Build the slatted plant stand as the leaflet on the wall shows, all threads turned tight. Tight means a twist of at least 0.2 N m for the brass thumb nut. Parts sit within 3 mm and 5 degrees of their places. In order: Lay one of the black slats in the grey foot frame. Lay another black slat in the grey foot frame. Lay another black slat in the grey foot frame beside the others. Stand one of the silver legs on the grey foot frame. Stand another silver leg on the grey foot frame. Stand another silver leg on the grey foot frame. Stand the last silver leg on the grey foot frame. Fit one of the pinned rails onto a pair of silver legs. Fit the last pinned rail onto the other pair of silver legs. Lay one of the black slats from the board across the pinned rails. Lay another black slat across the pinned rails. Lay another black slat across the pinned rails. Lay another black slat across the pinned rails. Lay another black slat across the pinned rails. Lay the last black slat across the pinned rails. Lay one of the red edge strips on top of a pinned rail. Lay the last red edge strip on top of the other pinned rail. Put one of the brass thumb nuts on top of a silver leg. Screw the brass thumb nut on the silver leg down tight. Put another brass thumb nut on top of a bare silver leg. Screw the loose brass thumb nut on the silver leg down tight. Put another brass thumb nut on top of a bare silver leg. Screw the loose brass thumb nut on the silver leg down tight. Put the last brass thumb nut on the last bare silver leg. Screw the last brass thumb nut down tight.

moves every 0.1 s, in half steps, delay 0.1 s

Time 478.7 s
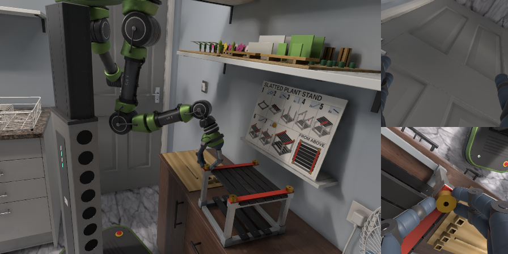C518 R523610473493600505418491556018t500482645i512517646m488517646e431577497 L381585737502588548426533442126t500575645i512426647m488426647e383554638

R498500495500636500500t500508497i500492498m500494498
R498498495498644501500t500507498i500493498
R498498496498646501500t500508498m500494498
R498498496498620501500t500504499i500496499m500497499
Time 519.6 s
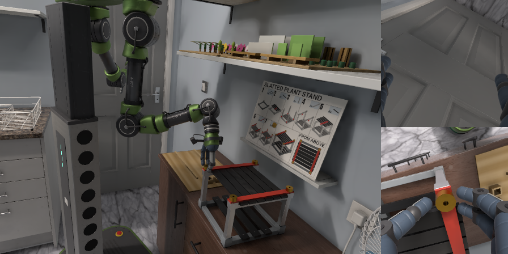C518 R523610473497600509470491595031t500475645i512524646m488524646e437578495 L381585737502588548426533442126t500575645i512426647m488426647e383554638

R502498499499394498500
R501500497498434496500
Rt500508500i500493500m500492500
Rt500511500i500489500m500488500
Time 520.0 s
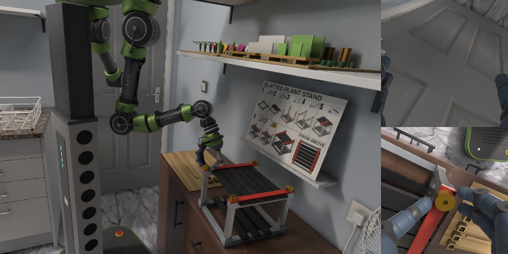C518 R523610473493600504418492557031t500475645i512524646m488524646e431576497 L381585737502588548426533442126t500575645i512426647m488426647e383554638

R501500497502500499500t500510500i500489500
R499500498t500506498i500496499m500495498
Rt500515493i500489495m500489495
Rt500524487i500482491m500483491
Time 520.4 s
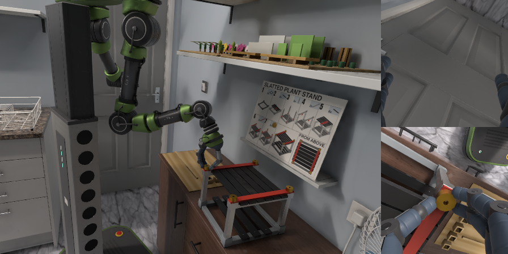C518 R523610473494600505418492556018t500482646i512517647m488516647e431576497 L381585737502588548426533442126t500575645i512426647m488426647e383554638

R499500498500514500500t500524487i500482492m500482492
R498498496501540502500t500525488i500480492m500481492
R498498496501564502500t500524488i500479492m500481492
R498498495500578500500
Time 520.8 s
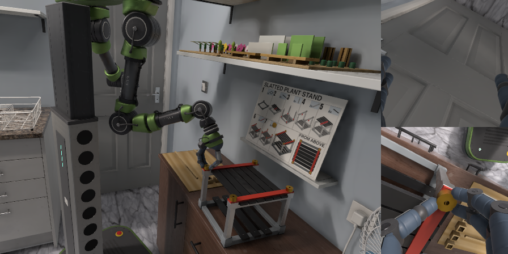C518 R523610473494600505422492562015t500484644i512517646m488515646e431577497 L381585737502588548426533442126t500575645i512426647m488426647e383554638

R498498495500582500500i500479491
R498498495500584500500
R498498496500570500500
R498498496498544501500
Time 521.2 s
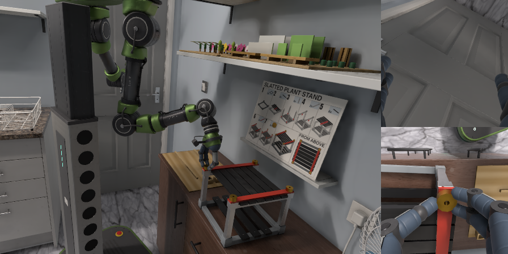C518 R523610473497600508458491590015t500484644i512517646m488515646e435577495 L381585737502588548426533442126t500575645i512426647m488426647e383554638

R499498498
hold
hold
hold
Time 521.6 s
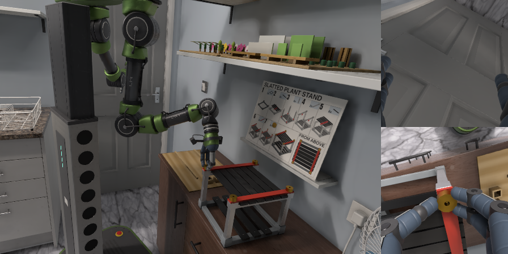C518 R523610472498600508476492597015t500484644i512516646m488516646e437578495 L381585737502588548426533442126t500575645i512426647m488426647e383554638

R501498497500524500500
R499498498502544499500
R501498497500542500500
Ri500482492m500478490
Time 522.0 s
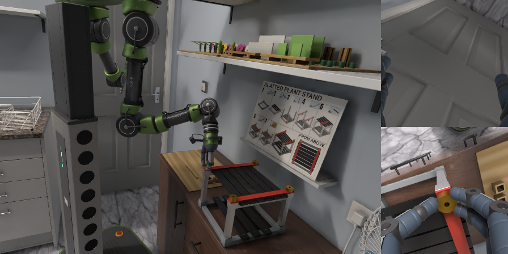C518 R522610472499600508493492599014t500484644i512514645m488517646e439578494 L381585737502588548426533442126t500575645i512426647m488426647e383554638

R504500498500510500500
hold
hold
hold
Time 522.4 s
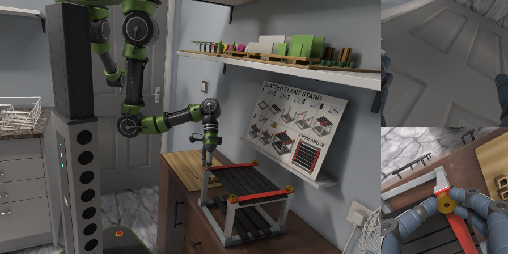C518 R522610472500600508497492600014t500484644i512514645m488517646e440578494 L381585737502588548426533442126t500575645i512426647m488426647e383554638

hold
hold
R504500498502522499500
R503500497502542499500
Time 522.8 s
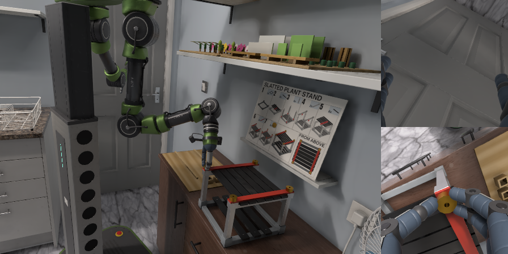C518 R522610472500600508498492600014t500484644i512514645m488517646e440578494 L381585737502588548426533442126t500575645i512426647m488426647e383554638

R503500497500540500500
R503500497500524500500
hold
hold
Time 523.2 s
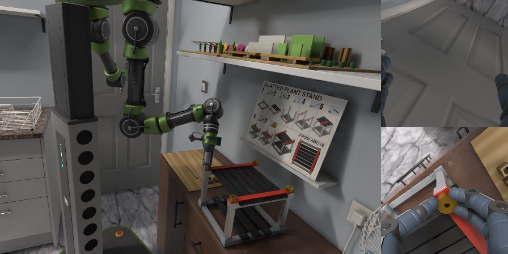C518 R522610472501600508517492598014t500485644i512514645m488518646e442578494 L381585737502588548426533442126t500575645i512426647m488426647e383554638

hold
hold
hold
hold
